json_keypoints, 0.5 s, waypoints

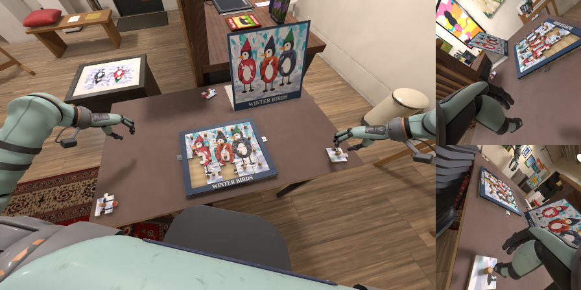R 461 -375 73, 1 1 -100, 34 94 1, 27, tips 13 20 105, 20 59 106, 6 59 105. L 368 387 112, 0 0 -100, -77 64 0, 27, tips 13 -20 104, 20 -59 105, 5 -59 106. Camera 142 -7 529, 48 13 -87, 18 -98 -4
{"right": {"points": [459.8, -376.2, 192.7, 452.9, -396.6, 72.4, 468.5, -352.8, 73.1], "thumb": [13.0, 19.6, 104.5], "index": [19.8, 58.6, 105.7], "middle": [5.6, 58.7, 104.9]}, "left": {"points": [368.0, 387.3, 232.4, 350.1, 402.4, 112.4, 385.9, 372.3, 112.4], "thumb": [13.1, -19.7, 104.4], "index": [19.6, -58.9, 104.9], "middle": [5.5, -59.1, 105.5]}}

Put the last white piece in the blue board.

{"right": {"points": [457.7, -390.0, 187.7, 450.2, -411.4, 67.6, 466.0, -367.1, 67.9], "thumb": [13.0, 19.4, 104.5], "index": [19.8, 58.7, 105.6], "middle": [5.5, 58.8, 104.9]}, "left": {"points": [368.1, 387.5, 232.2, 350.0, 402.9, 112.3, 386.2, 372.5, 112.2], "thumb": [13.1, -19.8, 104.4], "index": [20.6, -59.2, 105.9], "middle": [5.5, -59.2, 105.5]}}
